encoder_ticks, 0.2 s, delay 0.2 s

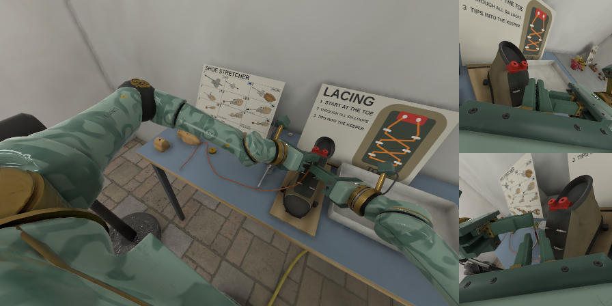R joints 45 34 -57 107 53 -32 36, 537 -6 175, 55 77 -31, 68 -64 -37, 14. L joints 90 38 -109 109 -2 -30 124, 558 19 198, 65 -68 -33, -60 -73 33, 3. Torso joints 335. Base. Camera 136 44 572, 58 37 -72, 54 -84 0
2564,2432,1405,3264,2656,1679,2461,14,3069,2481,811,3290,2027,1702,3455,3,335,0,0,2048

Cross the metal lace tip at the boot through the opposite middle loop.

2566,2402,1406,3238,2642,1674,2464,14,3069,2481,812,3290,2027,1702,3455,0,335,0,0,2048
